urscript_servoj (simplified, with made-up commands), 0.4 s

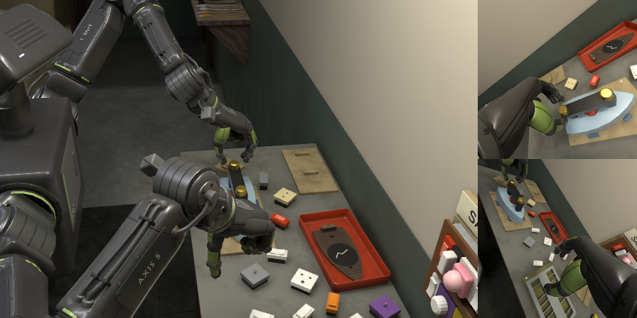R joints 129 78 -95 120 108 -78 11, 378 -276 212, 0 0 -100, 82 57 0, 68, tips 15 5 125, 24 88 126, 6 88 126, -10 40 66, -21 39 59. L joints 145 28 -130 123 86 -62 99, 439 118 137, 1 0 -100, -98 -17 -1, 37, tips 15 -21 124, 24 -73 125, 6 -73 125, -10 -40 66, -21 -39 60. Torso joints 270. Base. Camera 271 -856 782, 15 82 -55, 99 -16 3
right: servoj([2.2463, 1.3678, -1.6510, 2.0918, 1.8778, -1.3618, 0.1949])
right: rq_move(74)
right: set_thumb([0.015, 0.005, 0.125])
right: set_index([0.024, 0.088, 0.126])
right: set_middle([0.006, 0.088, 0.126])
right: set_ring([-0.010, 0.040, 0.066])
right: set_little([-0.021, 0.039, 0.059])
left: servoj([2.5232, 0.4937, -2.2678, 2.1499, 1.5071, -1.0745, 1.7207])
left: rq_move(157)
left: set_thumb([0.015, -0.021, 0.124])
left: set_index([0.024, -0.073, 0.125])
left: set_middle([0.006, -0.073, 0.125])
left: set_ring([-0.010, -0.040, 0.066])
left: set_little([-0.021, -0.039, 0.060])
set_torso([0.270])
set_base([0.000, 0.000, 0.0000])

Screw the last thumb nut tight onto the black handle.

right: servoj([2.2469, 1.3664, -1.6505, 2.0909, 1.8786, -1.3624, 0.1957])
right: set_middle([0.006, 0.089, 0.126])
left: servoj([2.4245, 0.2469, -2.1957, 1.9052, 1.8050, -1.5001, 2.3177])
left: set_thumb([0.015, -0.020, 0.124])
set_base([0.000, 0.000, 0.0003])
